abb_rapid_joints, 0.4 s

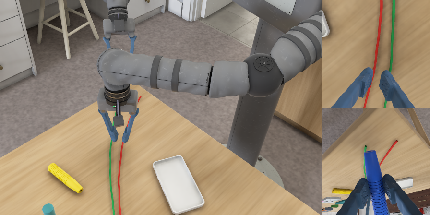R joints 28 60 -39 115 -114 61 135, 504 -188 105, 32 64 -69, -89 45 0, 23. L joints 73 5 -79 55 -143 106 66, 634 12 57, 0 0 -100, 78 -62 0, 13. Camera 963 625 853, -43 -57 -70, -82 58 4
T_ROB_R: MoveAbsJ [27.7,59.5,-39.4,115.1,-113.8,61.2,135.0], vmax, fine, tool0;
T_ROB_R: g_MoveTo 23.0;
T_ROB_L: MoveAbsJ [72.7,4.7,-79.2,54.5,-142.9,105.9,66.4], vmax, fine, tool0;
T_ROB_L: g_MoveTo 12.9;

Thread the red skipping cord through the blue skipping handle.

T_ROB_R: g_MoveTo 13.9;
T_ROB_L: MoveAbsJ [72.1,4.9,-79.1,55.0,-143.2,105.5,67.3], vmax, fine, tool0;
